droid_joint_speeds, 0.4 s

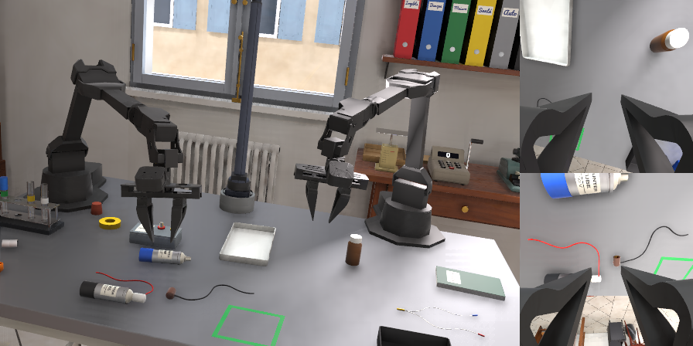R joints 41 33 65 -5 70 44, 486 -117 106, 21 8 -97, 1 100 8, 34. L joints 39 10 93 3 73 40, 377 200 139, 1 -7 -100, -3 100 -7, 34. Camera 1418 67 527, -96 -1 -28, -3 100 9

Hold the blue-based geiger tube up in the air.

[0.02, 0.34, -0.14, -0.07, -0.37, 0.12, 0.48, -0.29, -0.13, 0.34, 0.09, -0.24, -0.23, 0.48]
